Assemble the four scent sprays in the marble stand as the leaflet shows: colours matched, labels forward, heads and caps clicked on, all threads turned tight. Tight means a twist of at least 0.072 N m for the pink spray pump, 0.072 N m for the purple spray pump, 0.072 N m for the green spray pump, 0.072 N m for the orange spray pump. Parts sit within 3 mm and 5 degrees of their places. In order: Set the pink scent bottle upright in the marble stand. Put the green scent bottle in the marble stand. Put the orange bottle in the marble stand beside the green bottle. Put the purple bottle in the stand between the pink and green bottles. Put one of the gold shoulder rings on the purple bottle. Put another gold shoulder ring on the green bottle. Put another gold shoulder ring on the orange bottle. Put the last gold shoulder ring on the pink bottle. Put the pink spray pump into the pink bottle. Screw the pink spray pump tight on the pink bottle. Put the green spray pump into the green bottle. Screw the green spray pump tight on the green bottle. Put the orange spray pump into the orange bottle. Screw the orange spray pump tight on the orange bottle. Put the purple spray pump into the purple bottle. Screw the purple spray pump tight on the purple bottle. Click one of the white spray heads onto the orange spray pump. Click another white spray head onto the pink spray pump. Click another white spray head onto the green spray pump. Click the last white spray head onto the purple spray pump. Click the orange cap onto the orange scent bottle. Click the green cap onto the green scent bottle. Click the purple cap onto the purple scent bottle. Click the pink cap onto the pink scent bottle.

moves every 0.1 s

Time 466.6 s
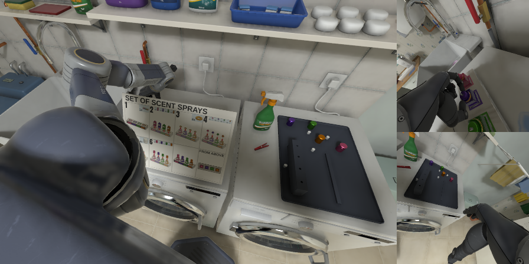C552 R620605239500600500564500577096t515488623i521606624m504606625r487607622l472604602e589609166 L450648416500600500589500454011t514470606i521435608m507455570r490459562l478459556e439559343 E539552

Lt507499499i495502499
Lt503495498i499507498
Lt500491497i501511497
Lt498492498i501510497
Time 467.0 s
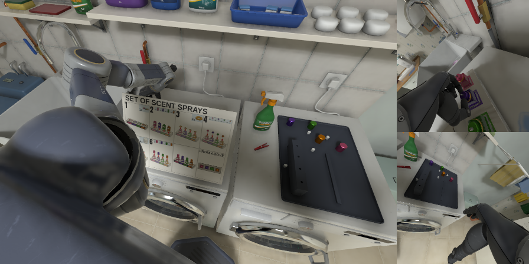C552 R620605239500600500564500577096t515488623i521606624m504606625r487607622l472604602e589609166 L450648416500600500589500454007t518468606i518438608m507455570r490459562l478459556e439559343 E539552

hold
Lt498492498i502509497
L500500499t498492497i503509496
Lt497492497i504509496
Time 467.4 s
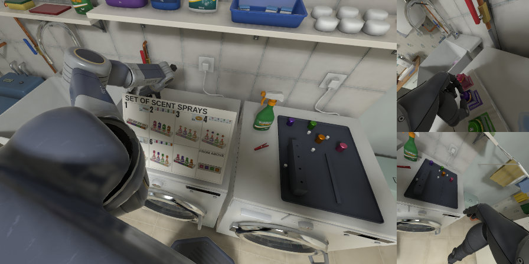C552 R620605239500600500564500577096t515488623i521606624m504606625r487607622l472604602e589609167 L450648416500600500589500454006t515467607i520438609m507455570r490459562l478459556e439559343 E539552

Lt497491497i503510496
Lt497490497i502511496
hold
Lt500490497i500511496
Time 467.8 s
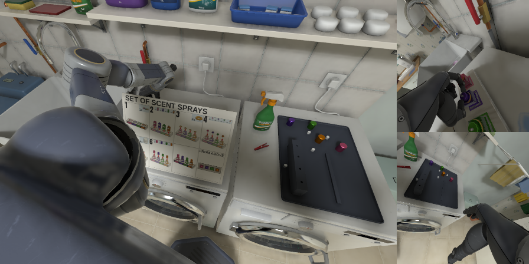C552 R620605239500600500564500577096t515488623i521606624m504606625r487607622l472604602e589609167 L450648416500600500589500454003t509466607i525440609m507455570r490459562l478459556e439559343 E539552

Lt498498500i502503499
Lt497501500i503500499
Lt496503500i503498499
Lt500503500i501497499
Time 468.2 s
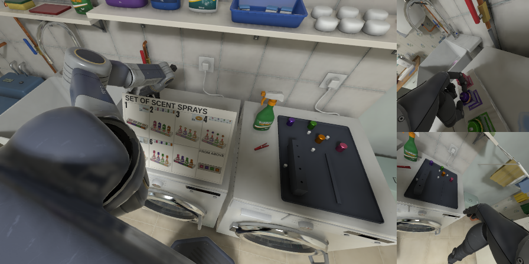C552 R620605239500600500564500577096t515488623i521606624m504606625r487607622l472604602e589609166 L450648416500600500589500454004t505467607i529440608m507455570r490459562l478459556e439559343 E539552

Lt505504500i496495500
Lt510503500i490495500
Lt512503500i489496500
Lt509500499i493500499
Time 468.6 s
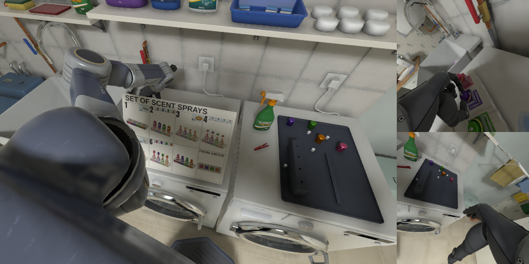C552 R620605239500600500564500577096t515488623i521606624m504606625r487607622l472604602e589609166 L450648416500600500589500454011t516470607i519434608m507455570r490459562l478459556e439559343 E539552

Lt504497499i498505499
Lt501492498i501510498
Lt500491497i501511497
Lt498492498i501509497
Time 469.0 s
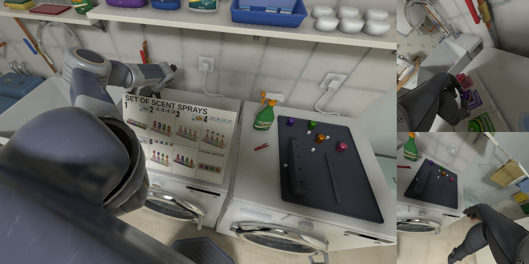C552 R620605239500600500564500577096t515488623i521606624m504606625r487607622l472604602e589609166 L450648416500600500589500454007t518468606i518438608m507455570r490459562l478459556e439559343 E539552

Lt498492497
Lt497492497i502509496
Lt497492497i503509496
Lt497491497i504510496
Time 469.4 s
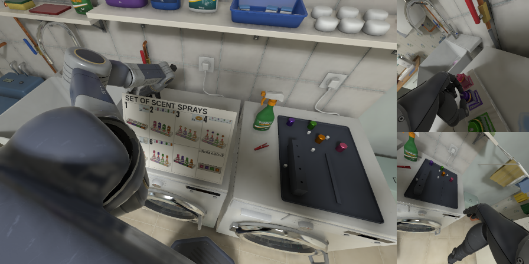C552 R620605239500600500564500577096t515488623i521606624m504606625r487607622l472604602e589609166 L450648416500600500589500454006t515467607i519438609m507455570r490459562l478459556e439559343 E539552

Lt497491497i504510496
Lt498490497i503511496
Lt498490497
Li499511495
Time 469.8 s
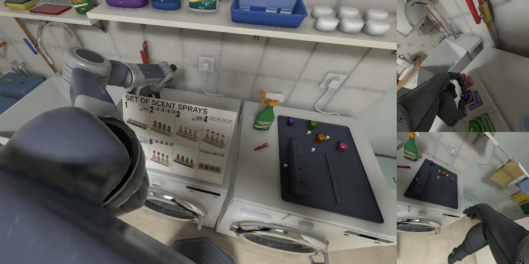C552 R620605239500600500564500577096t515488623i521606624m504606625r487607622l472604602e589609167 L450648416500600500589500454003t510466607i527440609m507455570r490459562l478459556e439559343 E539552

Lt495500499i502502499
Lt494502499i503499499
Lt496503499i501497499
Lt502503500i497495500
